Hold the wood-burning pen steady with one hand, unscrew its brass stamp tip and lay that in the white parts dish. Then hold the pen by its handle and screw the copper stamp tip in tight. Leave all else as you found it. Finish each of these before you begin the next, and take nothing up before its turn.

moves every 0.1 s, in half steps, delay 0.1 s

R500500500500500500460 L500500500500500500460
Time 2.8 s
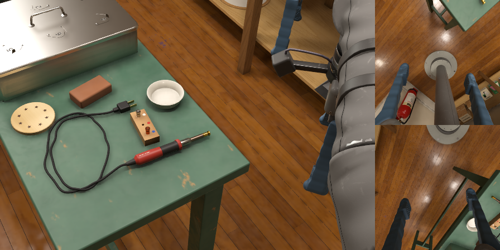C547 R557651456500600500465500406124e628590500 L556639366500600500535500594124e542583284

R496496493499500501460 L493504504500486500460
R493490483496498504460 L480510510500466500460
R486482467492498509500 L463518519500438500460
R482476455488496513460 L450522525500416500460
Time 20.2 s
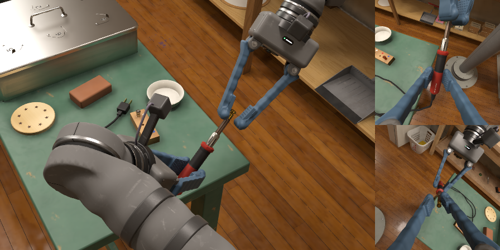C547 R520636382448570450414455526015e606568476 L506657370551570549569500427020e541621291

R498500504493510493500e508442469
R500500500493510493500e505452469
R500500500491514490500e505448463
R501500499473536473500e508418434
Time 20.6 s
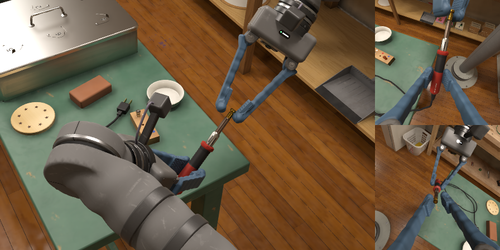C547 R520636383448569450415459533015e607561472 L506657370551570549569500428020e541621291

R500500500455562455485e511408416
R497498503459558459500e508432434
R497498505477534477500e505470466
hold
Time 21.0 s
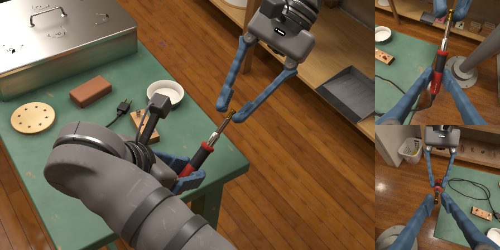C547 R520636383448569450424490564015e609546460 L506657370551571549569500428020e541621291

hold
hold
hold
hold
R500500500525466526500e500504506
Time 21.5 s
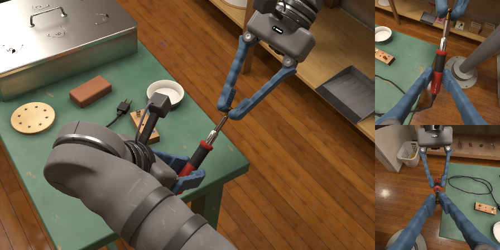C547 R520636383448570450426492566006e609546459 L506657370551570549569500428019e541621291

R500500500551430548500e499514517
R500500500568408565500e495528531
R500500500572402570500e496546546
R499500501574402571500
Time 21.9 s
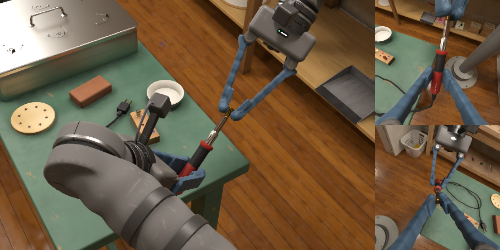C547 R520636383448570451415453523006e609550463 L506657370552570549569500428019e541621291

R499500501572400570500
R500500500572402570500
R501500501572402570500
R500500500574402571500
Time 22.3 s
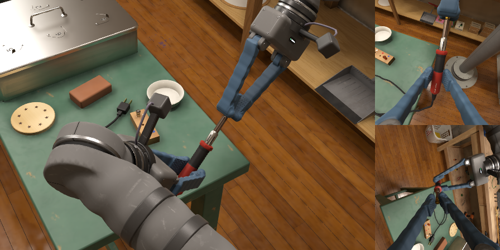C547 R520636383448570451444429458006e608558471 L506657370551570549569500428019e541621291

R500500500575400570500e496542525
R500500500574400568500e496538520
R500500500574400568500e496536517
R500500500574402571500e498534515
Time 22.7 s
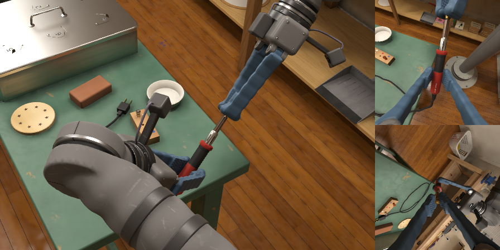C547 R520636383448570451516451414006e607567476 L506657370552570549569500427019e541621291

R500500500574400571500
R500500500574400571500
R500498500574400571500
R500500500574402571500e499524508
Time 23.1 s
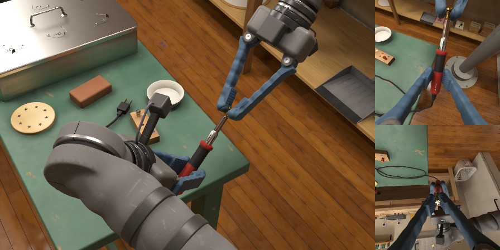C547 R520636384448570450579518442006e606575479 L506657370551571549569500427019e541621291

R500500500574402571500e498518507
R500500500575402570500
R500500500575400570500
R500500500574400571500
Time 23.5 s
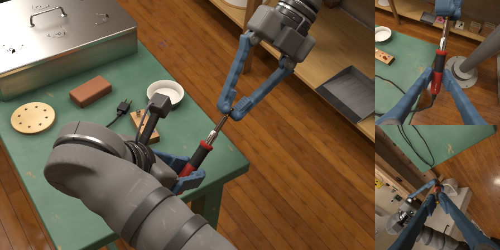C547 R520636384448570451574565514006e605578480 L506657370552570549569500427019e541621291

R500500500574400571500
R501500501574402571500e500518506
R501500499574402571500e500514503
R501500499575400570500
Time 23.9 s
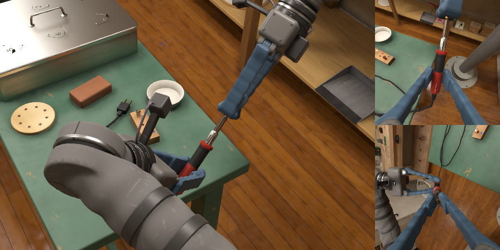C547 R520636384448569451523567570006e605582481 L506657370551570549569500427019e541621291

R500500500575400570500
R500500500575400570500
R501500501568406565510
R501500501548436545508
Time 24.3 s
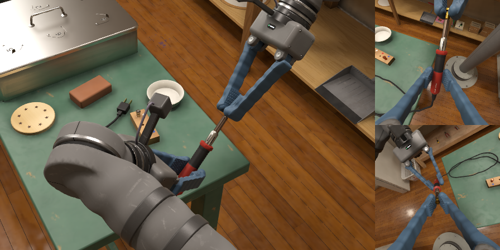C547 R520636383448570451450523584006e605585482 L506657370551571549569500427019e541621291

R500500500523468523500
hold
hold
hold
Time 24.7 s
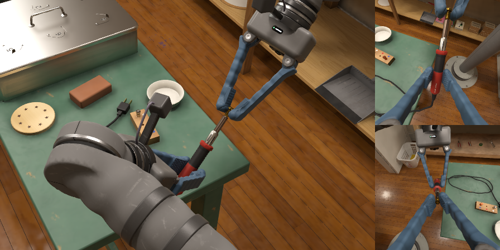C547 R520636384448569450427494568014e605587482 L506657370551571549569500427019e541621291

hold
hold
R500500500473534476500e501488499
R500500500449570452500
R500498500430594433500
